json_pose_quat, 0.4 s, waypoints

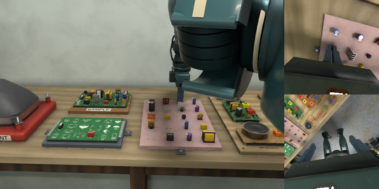R 351 -27 371, 0 0 -100, 0 -100 0, 110. L 509 473 15, 0 0 -100, -86 -51 0, 5. Base. Camera -282 120 372, 78 52 -36, 55 -83 0
{"right": {"position": [0.351, -0.027, 0.371], "rotation": [0.001, -1.000, 0.000, 0.000], "gripper": 0.110}, "left": {"position": [0.509, 0.473, 0.015], "rotation": [0.002, -0.869, 0.495, -0.001], "gripper": 0.005}, "base": [0.000, 0.000, 0.000]}

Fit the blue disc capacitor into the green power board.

{"right": {"position": [0.351, -0.027, 0.372]}, "left": {"position": [0.508, 0.475, 0.026], "rotation": [0.001, -0.869, 0.494, -0.001], "gripper": 0.000}}
